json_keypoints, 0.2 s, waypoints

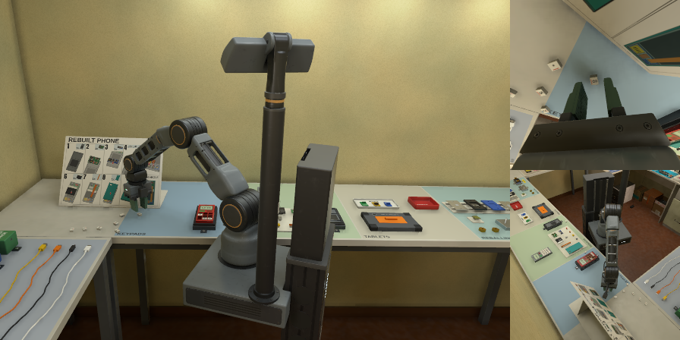R 556 -183 42, 0 0 -100, -45 -89 0, 30. Base. Camera -260 1043 735, 25 -90 -35, -96 -28 4
{"arm": {"points": [555.2, -182.1, 161.8, 566.7, -160.3, 41.7, 544.3, -205.0, 41.9]}, "base": [0.0, 0.0, 0.000]}

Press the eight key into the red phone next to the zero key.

{"arm": {"points": [555.2, -182.6, 160.2, 566.7, -160.3, 40.3, 544.3, -205.0, 40.2]}}
